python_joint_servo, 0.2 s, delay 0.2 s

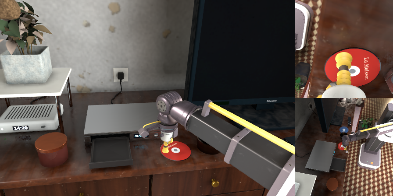R joints 52 97 98 114 0 -97 93, 472 -542 31, 0 0 -100, 58 -82 0, 40. Torso joints 690. Camera 614 97 550, -10 -90 -43, -100 9 3
arm.servo_j([0.909, 1.693, 0.098, 0.114, -0.001, -1.694, 1.617])
arm.gripper.move(0.040)
torso.move(0.690)

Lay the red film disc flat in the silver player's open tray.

arm.servo_j([0.917, 1.692, 0.098, 0.114, -0.001, -1.691, 1.608])
